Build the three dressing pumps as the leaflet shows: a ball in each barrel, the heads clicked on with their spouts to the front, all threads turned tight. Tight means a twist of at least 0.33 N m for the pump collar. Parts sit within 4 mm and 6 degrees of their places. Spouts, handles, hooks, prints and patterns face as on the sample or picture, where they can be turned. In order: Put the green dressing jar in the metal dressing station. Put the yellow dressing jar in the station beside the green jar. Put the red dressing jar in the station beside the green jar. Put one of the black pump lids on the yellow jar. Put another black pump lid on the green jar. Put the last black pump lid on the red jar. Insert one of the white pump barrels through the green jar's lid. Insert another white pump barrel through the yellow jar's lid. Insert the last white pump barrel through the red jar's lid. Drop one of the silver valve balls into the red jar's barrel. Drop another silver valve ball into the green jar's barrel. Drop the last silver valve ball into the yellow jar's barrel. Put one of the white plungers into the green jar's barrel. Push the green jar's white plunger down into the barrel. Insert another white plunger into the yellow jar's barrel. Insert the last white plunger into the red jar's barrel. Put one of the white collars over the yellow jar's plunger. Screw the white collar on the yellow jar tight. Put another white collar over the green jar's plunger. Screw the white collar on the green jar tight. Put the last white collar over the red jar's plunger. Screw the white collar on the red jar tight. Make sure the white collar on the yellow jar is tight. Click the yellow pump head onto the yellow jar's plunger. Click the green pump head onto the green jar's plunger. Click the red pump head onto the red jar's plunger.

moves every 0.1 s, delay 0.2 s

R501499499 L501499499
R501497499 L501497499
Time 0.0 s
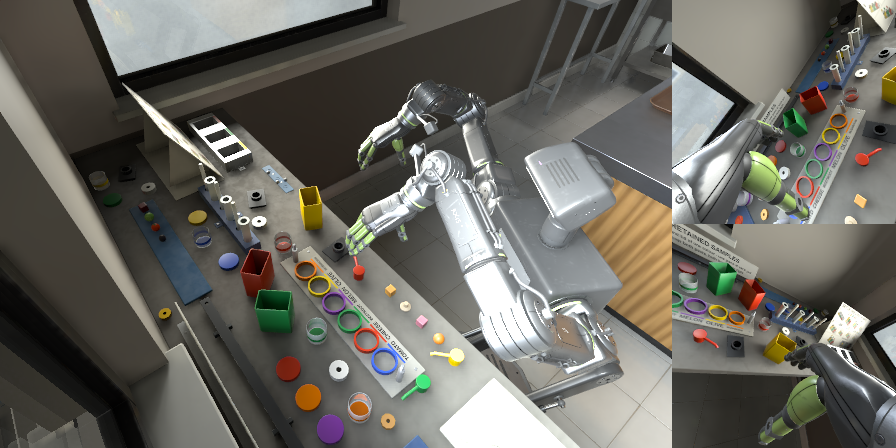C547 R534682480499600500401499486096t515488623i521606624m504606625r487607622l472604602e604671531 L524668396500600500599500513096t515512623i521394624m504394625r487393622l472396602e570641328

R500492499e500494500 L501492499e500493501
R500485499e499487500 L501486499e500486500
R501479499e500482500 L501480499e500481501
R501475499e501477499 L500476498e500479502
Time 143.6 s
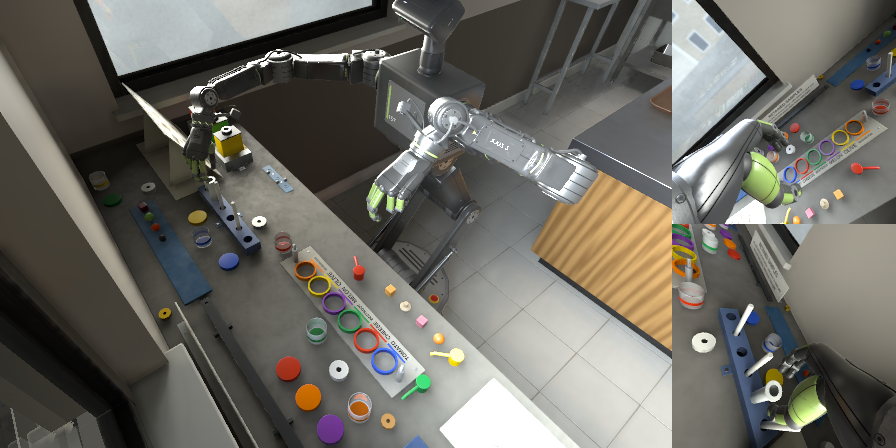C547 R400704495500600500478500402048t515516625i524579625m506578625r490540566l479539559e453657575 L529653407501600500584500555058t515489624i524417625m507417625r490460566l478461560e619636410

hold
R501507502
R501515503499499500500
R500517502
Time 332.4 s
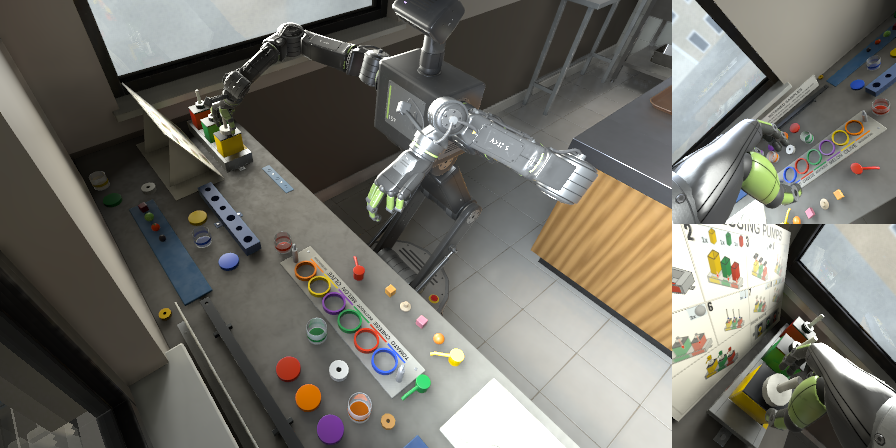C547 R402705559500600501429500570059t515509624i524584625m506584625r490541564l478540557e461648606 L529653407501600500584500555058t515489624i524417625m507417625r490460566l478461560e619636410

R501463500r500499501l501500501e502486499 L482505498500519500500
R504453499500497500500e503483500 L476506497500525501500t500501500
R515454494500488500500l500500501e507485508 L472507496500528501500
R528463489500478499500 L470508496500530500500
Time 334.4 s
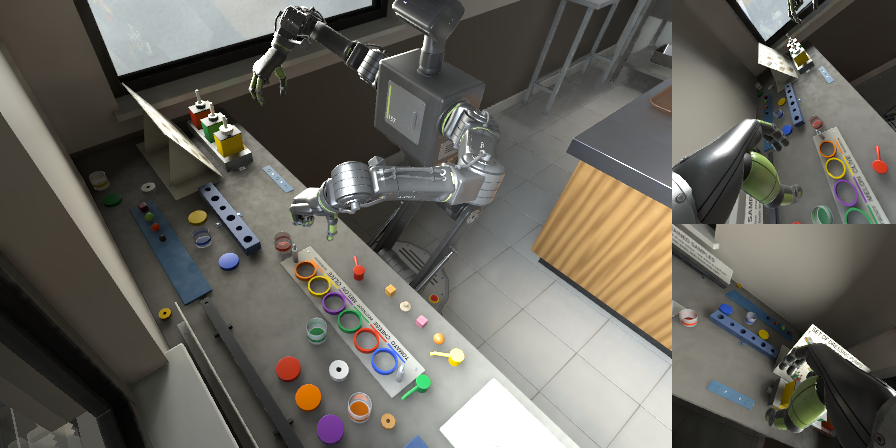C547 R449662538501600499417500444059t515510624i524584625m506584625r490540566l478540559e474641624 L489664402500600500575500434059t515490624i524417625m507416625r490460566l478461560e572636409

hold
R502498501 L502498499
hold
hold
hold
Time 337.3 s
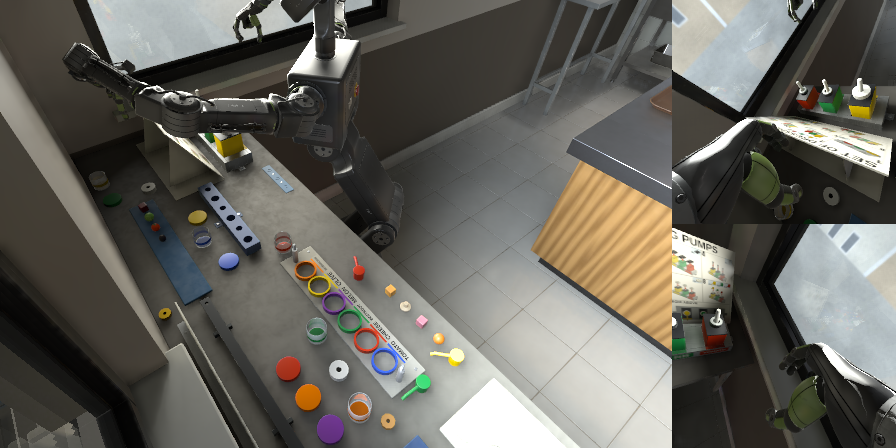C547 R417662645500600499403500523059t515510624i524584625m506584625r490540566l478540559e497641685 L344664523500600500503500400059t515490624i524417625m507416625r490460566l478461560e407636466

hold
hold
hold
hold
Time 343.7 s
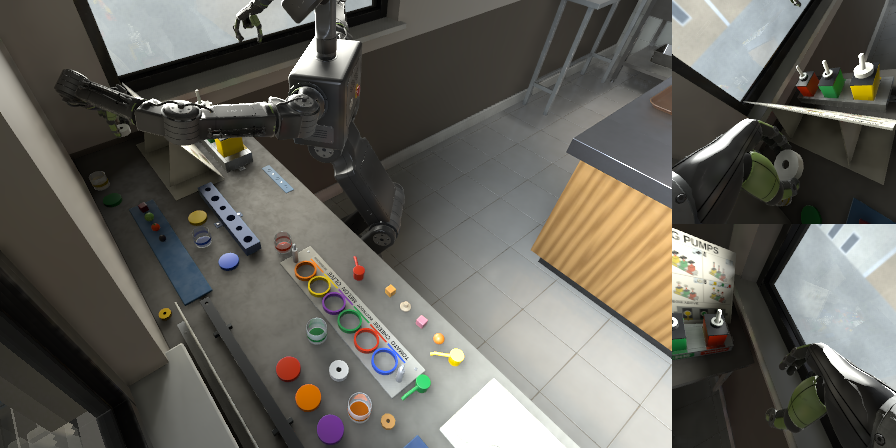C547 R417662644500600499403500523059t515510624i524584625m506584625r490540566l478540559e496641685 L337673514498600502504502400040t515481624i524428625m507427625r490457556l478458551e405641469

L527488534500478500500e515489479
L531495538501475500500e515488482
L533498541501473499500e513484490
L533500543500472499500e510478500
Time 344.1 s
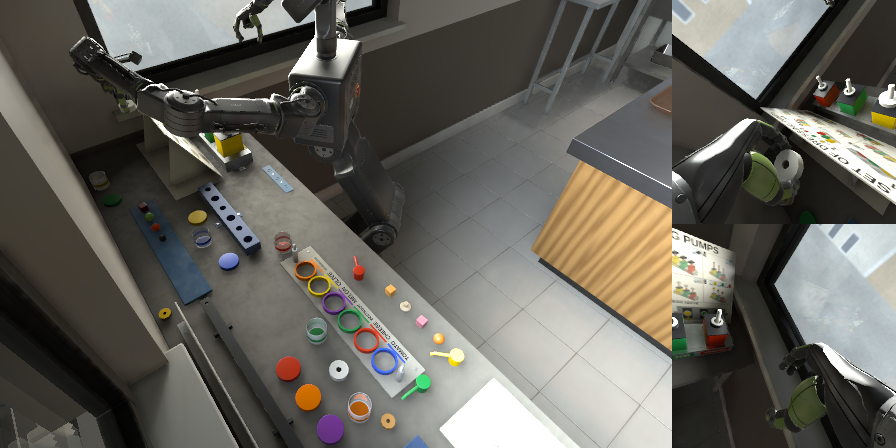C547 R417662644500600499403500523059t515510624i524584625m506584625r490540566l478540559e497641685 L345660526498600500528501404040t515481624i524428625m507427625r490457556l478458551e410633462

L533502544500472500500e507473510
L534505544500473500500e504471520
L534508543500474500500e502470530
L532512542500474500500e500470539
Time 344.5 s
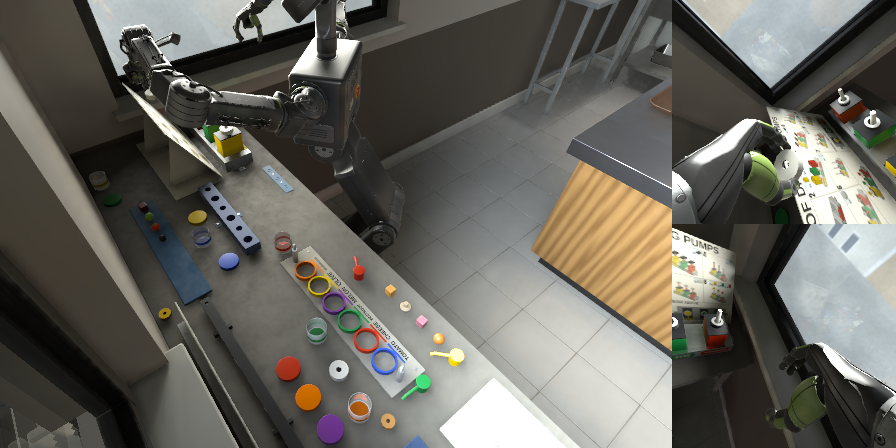C547 R417662644500600499403500523059t515510624i524584625m506584625r490540566l478540559e496641685 L359661544499600500565500424040t515481624i524428625m507427625r490457556l478458551e415623462

L531515541499475500500e499472547
L531517540499477500500e499476554
L530519540499478500500e500480559
L527524535499480500500e500488558
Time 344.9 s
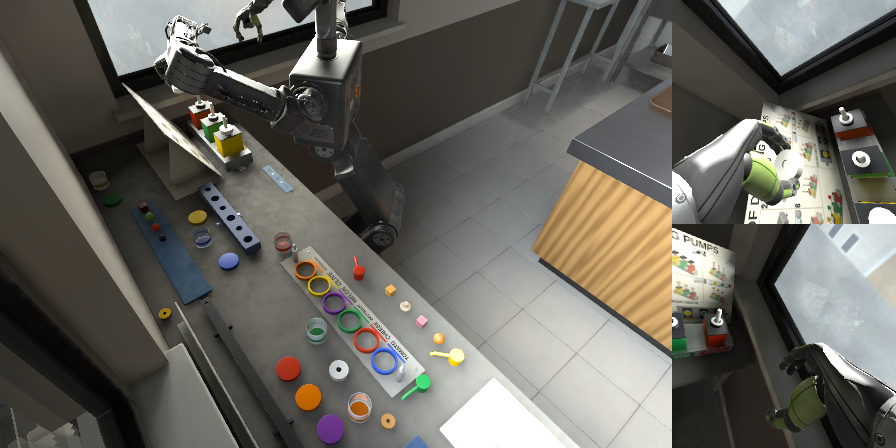C547 R417662644500600499403500523059t515510624i524584625m506584625r490540566l478540559e496641685 L373666563499600497588500453040t515481624i524428625m507427625r490457556l478458551e416610478

L523528529499483500500e500496553
L515528518500488500500
L507525507e492511519
L503517500e491511506
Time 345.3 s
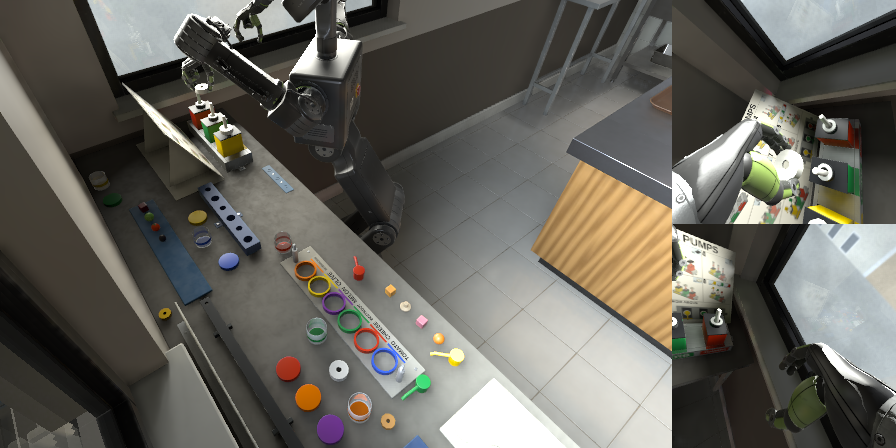C547 R417662645500600499403500523059t515510624i524584625m506584625r490540566l478540559e496641685 L385677578500600495598499481040t515481624i524428625m507427625r490457556l478458551e416604502

Le495506502
hold
L501498499500499500500
hold
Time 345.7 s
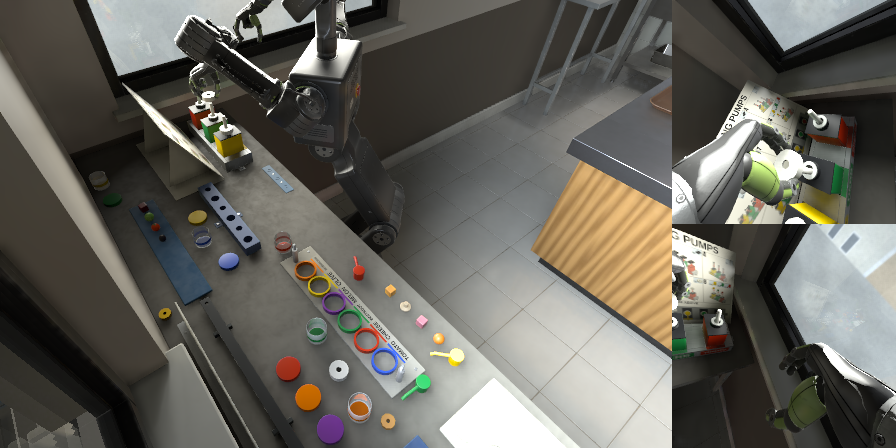C547 R417662644500600499403500523059t515510624i524584625m506584625r490540566l478540559e496640685 L387685581500600495599499486040t515481624i524428625m507427625r490457556l478458551e413608507

L501499499
hold
hold
hold
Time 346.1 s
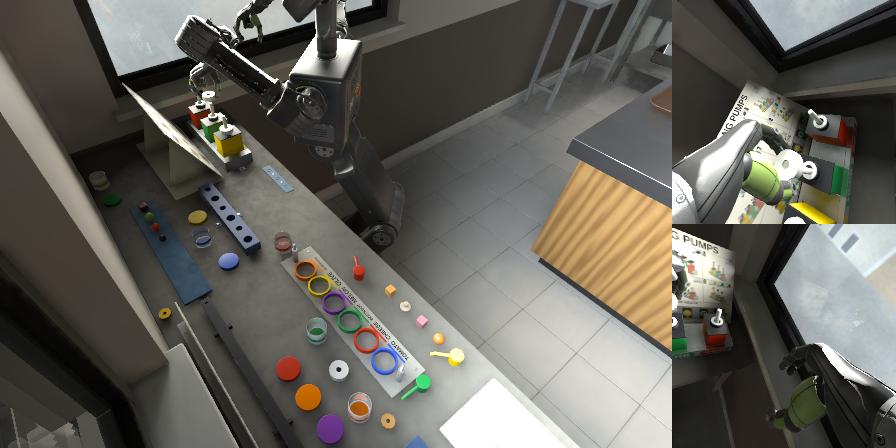C547 R417662645500600499403500523059t515510624i524584625m506584625r490540566l478540559e496641685 L387685581500600495599499487040t515481624i524428625m507427625r490457556l478458551e413608507

hold
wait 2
L501502498501500500500
L502506497
L502508497501500500500
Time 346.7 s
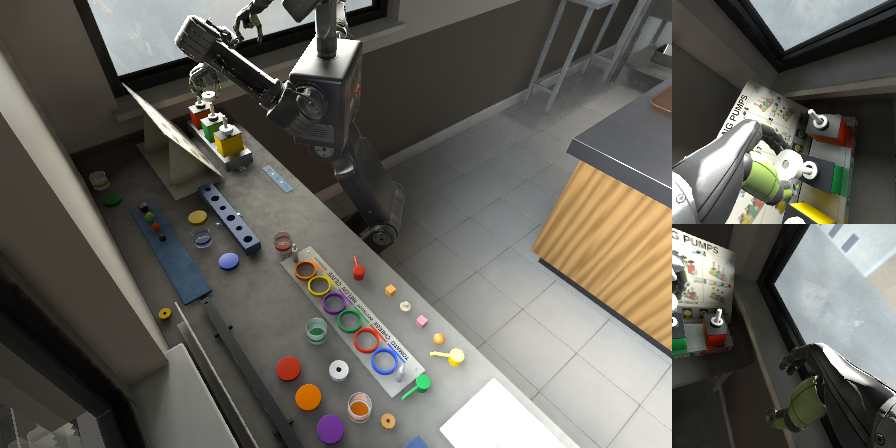C547 R417662644500600499403500523059t515510624i524584625m506584625r490540566l478540559e496640685 L387685581500600495599499487040t515481624i524428625m507427625r490457556l478458551e413608507

L502507498502500500500e493509497
L501504498e492511496
L501502498e494509498
L501501499e496505500
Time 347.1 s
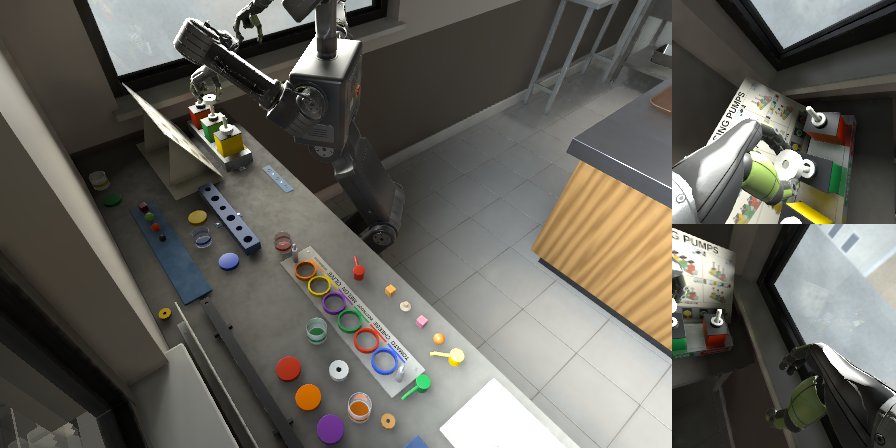C547 R417662644500600499403500523059t515510624i524584625m506584625r490540566l478540559e496640685 L387688580500600497599499486040t515481624i524428625m507427625r490457556l478458551e412610506

L501502499
L501504499
L501506498
L501506498
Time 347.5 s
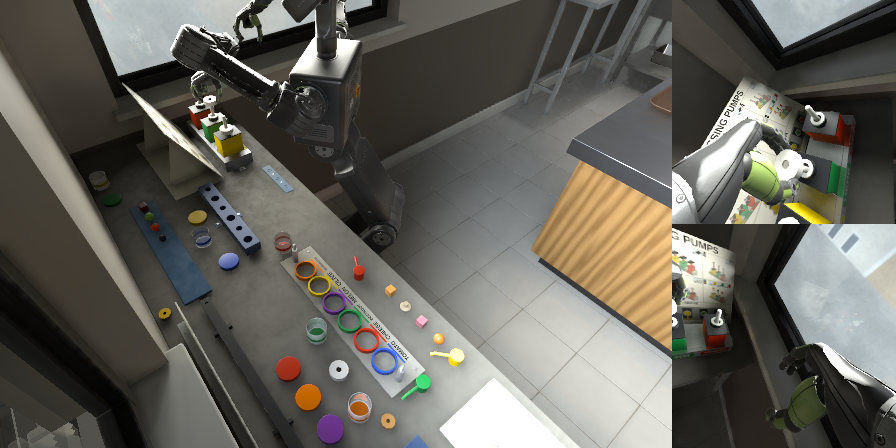C547 R417662644500600499403500523059t515510624i524584625m506584625r490540566l478540559e496640685 L387689580500600498599499487040t515481624i524428625m507427625r490457556l478458551e410612506

L501506499
L501505499
L501505499
hold
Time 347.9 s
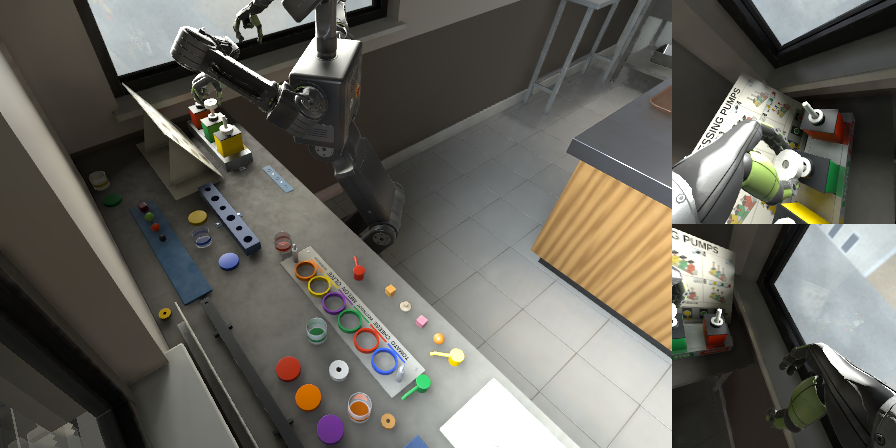C547 R417662644500600499403500523059t515510624i524584625m506584625r490540566l478540559e496640685 L387693580501600498599499487040t515481624i524428625m507427625r490457556l478458551e409614507

hold
L501499498
hold
hold
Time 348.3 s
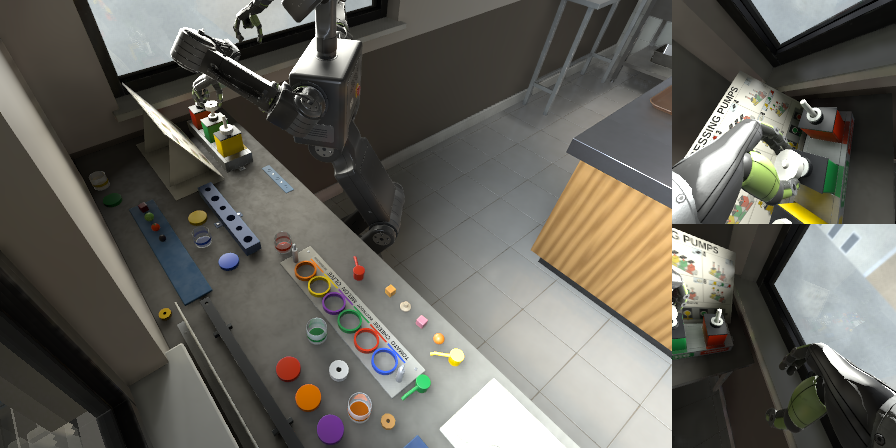C547 R417662644500600499403500523059t515510624i524584625m506584625r490540566l478540559e496640685 L387694580501600497599499487040t515481624i524428625m507427625r490457556l478458551e408615507

hold
hold
L501499498
hold
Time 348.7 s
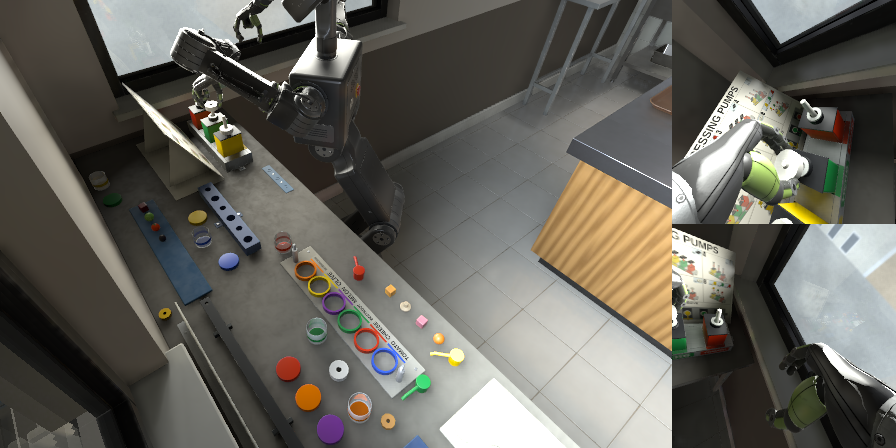C547 R417662644500600499403500523059t515510624i524584625m506584625r490540566l478540559e496640685 L387694580500600498599499487040t515481624i524428625m507427625r490457556l478458551e408615507

hold
hold
hold
L500505499
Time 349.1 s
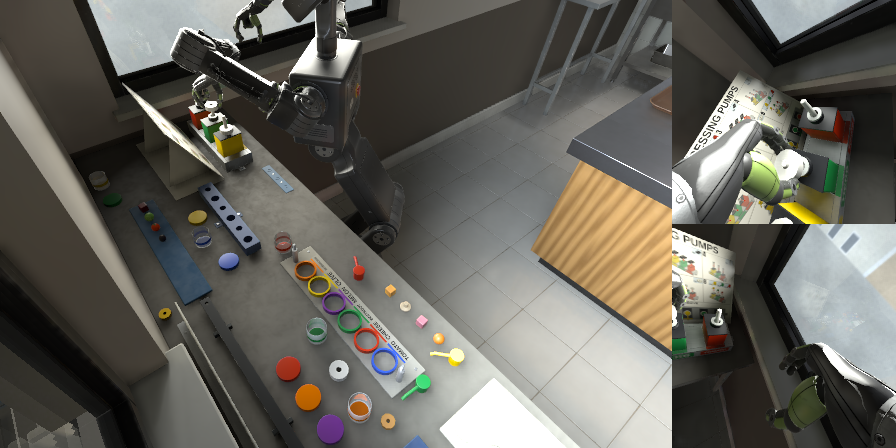C547 R417662644500600499403500523059t515510624i524584625m506584625r490540566l478540559e496640685 L387694580500600498599499487040t515481624i524428625m507427625r490457556l478458551e408615507

L499511499e493512502
L499515500e489519502
L499516500e491517503
L499514500
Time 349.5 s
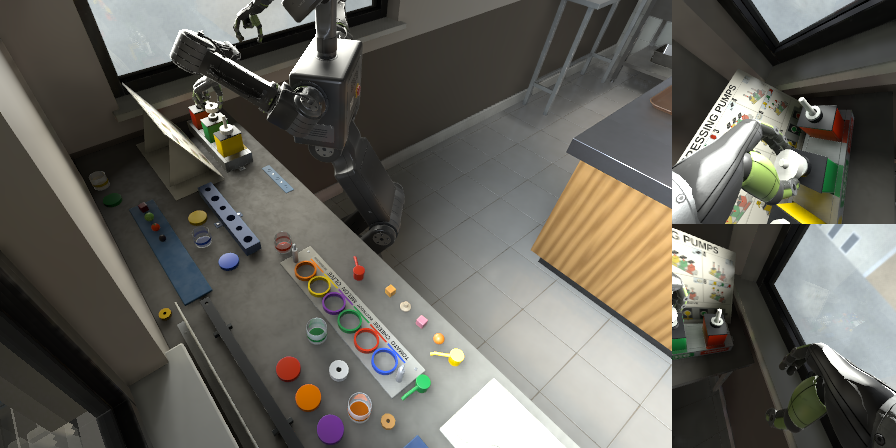C547 R417662644500600499403500523059t515510624i524584625m506584625r490540566l478540559e496640685 L387697580500600497599499487040t515481624i524428625m507427625r490457556l478458551e407617507

L500512500
L500506500
L501502499
hold
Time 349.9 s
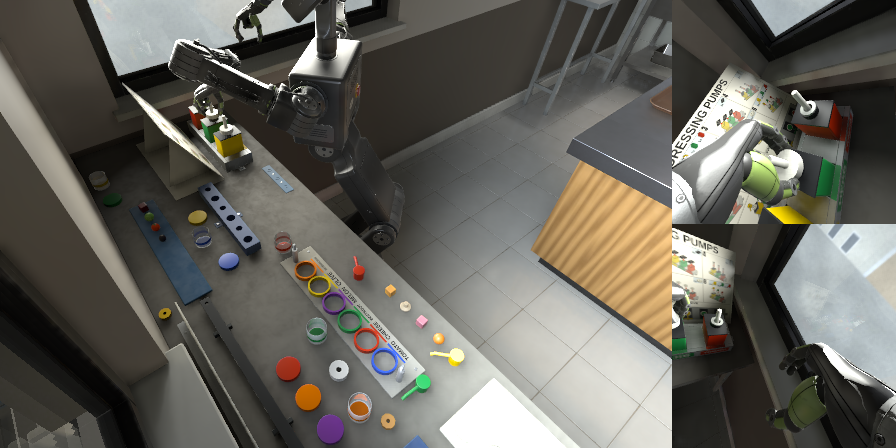C547 R417662644500600499403500523059t515510624i524584625m506584625r490540566l478540559e496640685 L386703581501600498599499487040t515481624i524428625m507426625r490457556l478458551e404622508

hold
hold
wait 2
L501501499500513500500t501474494i499512498m499513496
L501502499500527500500
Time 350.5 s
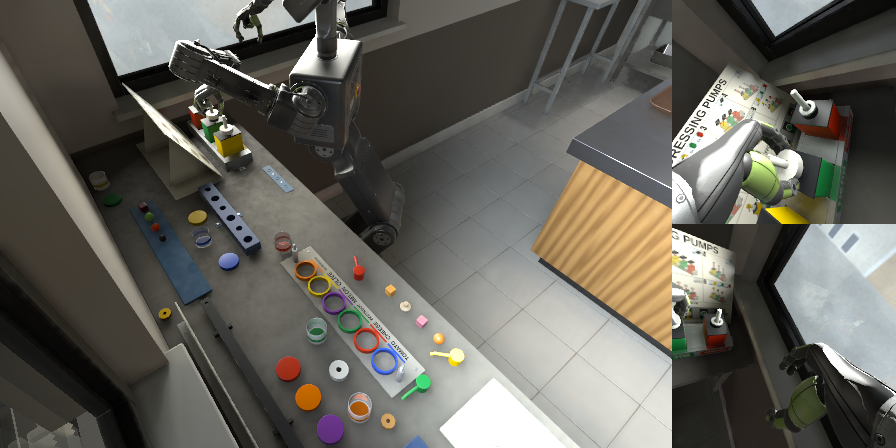C547 R417662644500600499403500523059t515510624i524584625m506584625r490540566l478540559e496640685 L386703581500600498599499487039t515482624i524428625m507427625r490457556l478458551e404623508

L502502498500539499500e497506467
L502502498499548499500t502473493
L502502498500545500500e500504471
L502502498500538500500
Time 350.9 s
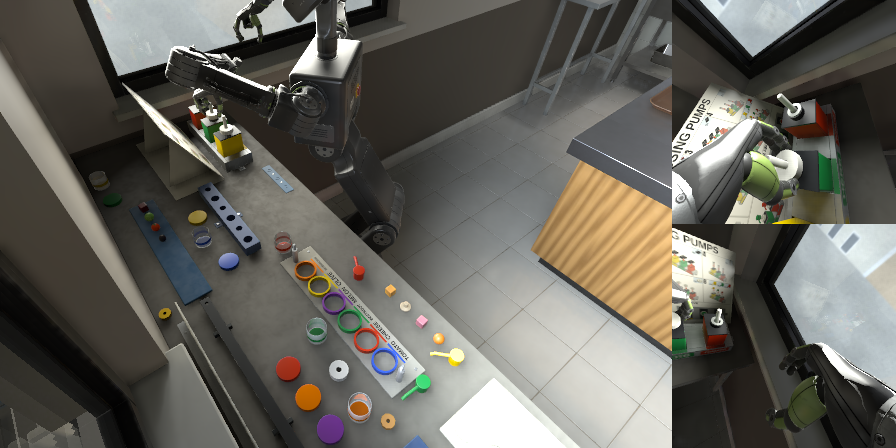C547 R417662644500600499403500523059t515510624i524584625m506584625r490540566l478540559e496641685 L386703581500600498588499453039t514482624i524428625m506427625r490457556l478458551e403624500

L502502498500535500500
L502502498500533499500
L502502498501532499500e491533484
L502502498501531500500e488548485
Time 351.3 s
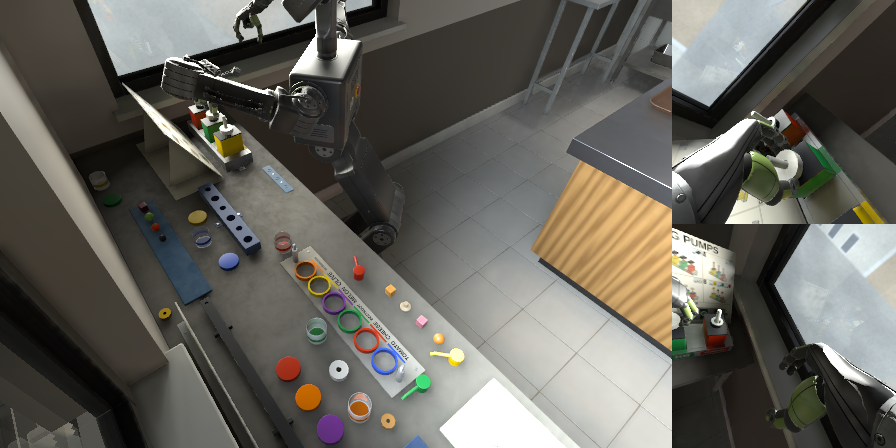C547 R417662644500600499403500523059t515510624i524584625m506584625r490540566l478540559e496641685 L386703581498600498546499411039t514481624i524428625m506427625r490457556l478458551e403626490

L502502498500531500500e489549493
L502502498499531499500
L502501497500526499500t501484497i499507498m500508498
L502500497500514500500t500497500i500501500m500502500
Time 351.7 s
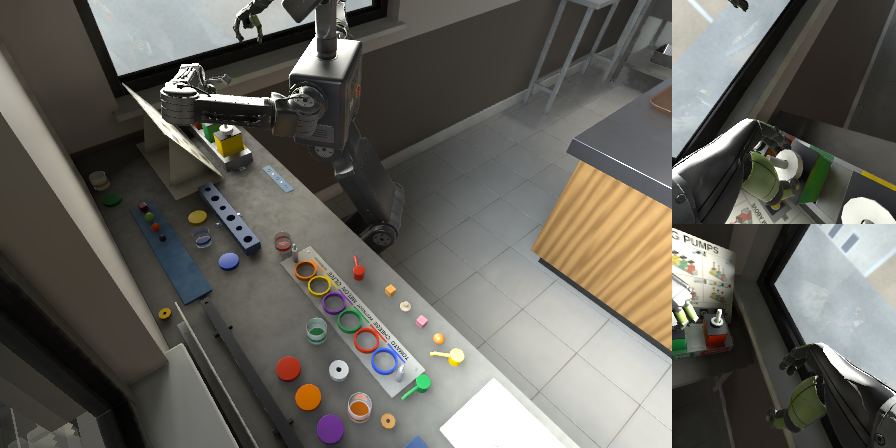C547 R417662644500600499403500523059t515510624i524584625m506584625r490540566l478540559e496641685 L386703581497600499502499400039t514481624i524428626m506427625r490457556l478458551e399642484

L501499497t500502500i500498500m500498500
L501499497500501500500t500504500i500496500m500496500
Lt500507500i500491500m500492500r500501501l500501501
Lt501508500i500489500m500489500r500501502
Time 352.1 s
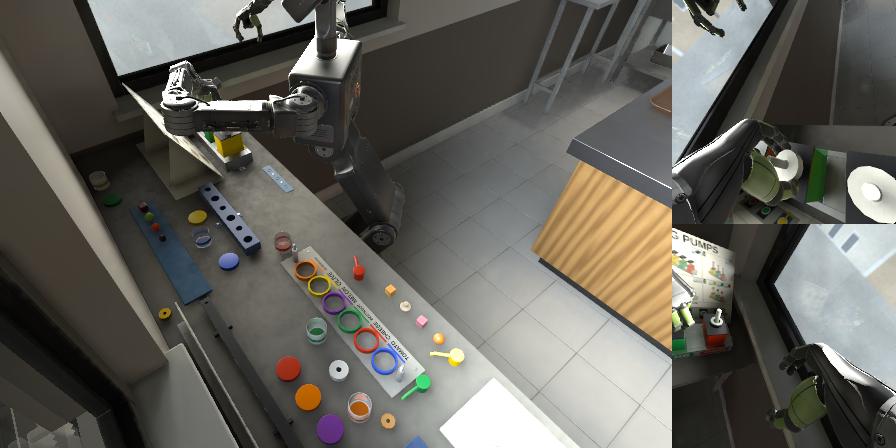C547 R417662645500600499403500523059t515510624i524584625m506584625r490540566l478540559e496641685 L386703581497600500478499402042t514483624i524427626m506426625r490457556l478458551e398648485

Lt501505500i500493500m500494500r500502506l501502505
Lr500501504l501501504
Lm501501500r500501506
L501495499500499500500t500499500r500501505l500500502
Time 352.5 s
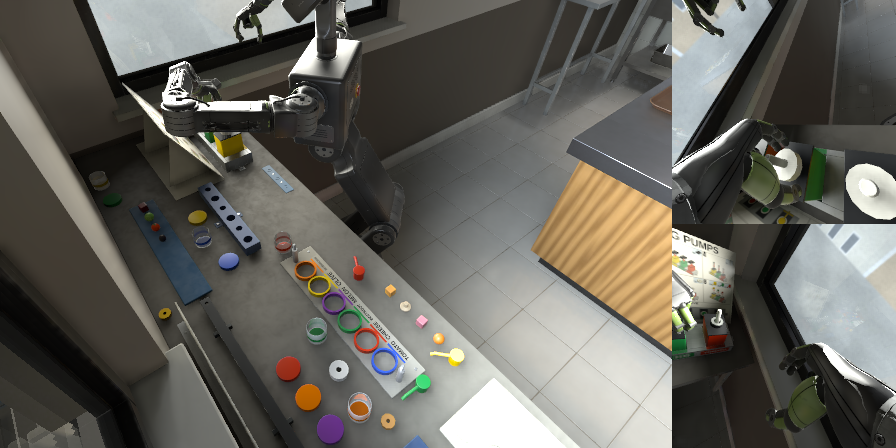C547 R417662644500600499403500523059t515510624i524584625m506584625r490540566l478540559e496641685 L386703580497600500478499402060t515491624i524416626m506415625r490458558l478460553e398648485

L501486499500497500500t500499500
R500499496500498500500 L501474499500494500500l500500502
R497501489500492500500 L501460500501491500500r500500501e505475498
R492503481500484500500 L501453495501488500500l500500502
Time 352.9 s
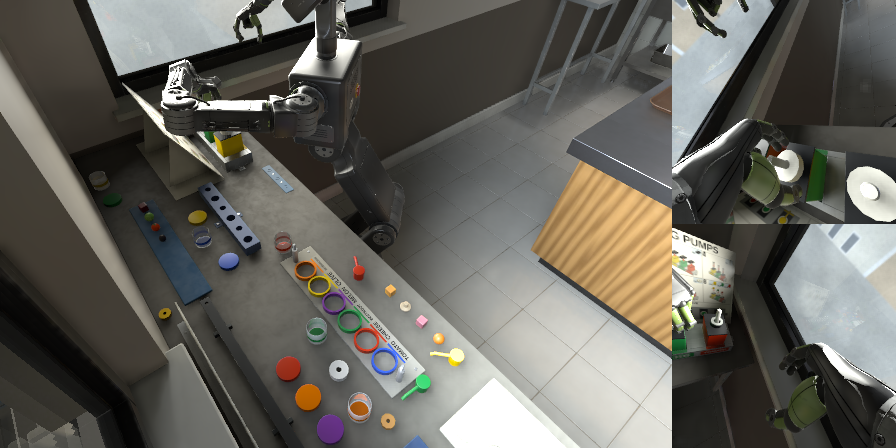C547 R417662644500600499403500523059t515510624i524584625m506584625r490540566l478540559e496641685 L387701580497600500480499402060t515490624i524416626m507416625r490460565l478461557e398647484

R488505472500475500500 L500455483500484500500
R485506465500469500500 L497460471500480500500
R483506462500467500500 L496467461501478500500l501500501e521477464
R483506462500467500500 L495471455501478499500e524482461
